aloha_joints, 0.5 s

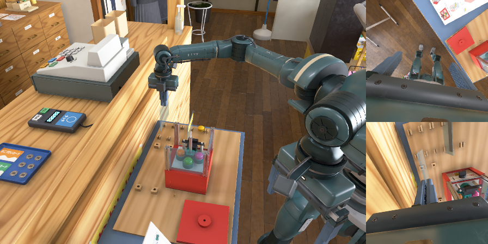R joints 73 86 -74 74 -91 89 -64, 380 -620 245, 1 0 -100, -79 61 -1, 2. L joints 112 30 -82 99 -68 105 -106, 406 94 448, 0 0 -100, 0 -100 0, 110. Torso joints 490. Base. Camera 717 275 876, -34 -72 -61, -91 42 1
[1.953, 0.518, -1.431, 1.731, -1.178, 1.831, -1.851, 1.00, 1.270, 1.504, -1.283, 1.295, -1.586, 1.547, -1.125, 0.02, 0.490, 0.000, 0.000, 0.000]

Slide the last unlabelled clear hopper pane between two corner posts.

[1.953, 0.519, -1.431, 1.732, -1.179, 1.830, -1.852, 1.00, 1.415, 1.416, -1.133, 1.564, -1.594, 1.858, -0.773, 0.00, 0.490, 0.000, 0.000, 0.000]
